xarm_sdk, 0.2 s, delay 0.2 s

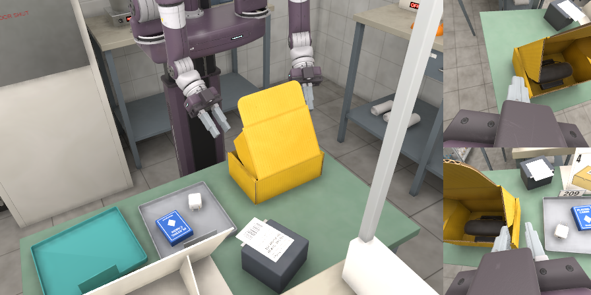R 430 -147 1001, 78 14 -61, 20 -98 2, 29. L 452 151 988, 68 -30 -67, -39 -92 1, 0. Base. Camera 1187 -496 1579, -72 33 -61, 46 88 -7
right.set_servo_cartesian([429.9, -146.8, 1001.1, 178.3, -52.5, 12.6])
right.set_gripper_position(263)
left.set_servo_cartesian([452.2, 151.3, 987.7, 179.2, -47.6, -22.7])
left.set_gripper_position(0)
base.move(0.0, 0.0, 0.0)

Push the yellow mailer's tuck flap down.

right.set_servo_cartesian([429.4, -165.2, 1043.8, 166.2, -55.1, 43.7])
right.set_gripper_position(354)
left.set_servo_cartesian([513.7, 155.1, 995.0, 176.8, -37.4, -48.9])
base.move(0.0, -0.1, 0.0)
